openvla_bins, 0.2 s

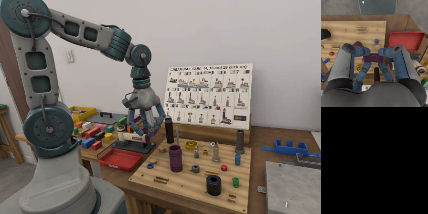R -44 83 674, 11 94 32, -31 -27 91, 38, tips 0 -29 156, 27 0 157, 0 28 156, -26 0 156. Base. Camera 446, -11 -94 -31

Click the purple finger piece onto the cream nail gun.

114 112 160 128 128 128 36 128 128 128 128 128 128 128 128 128 128 128 128 128 128 128
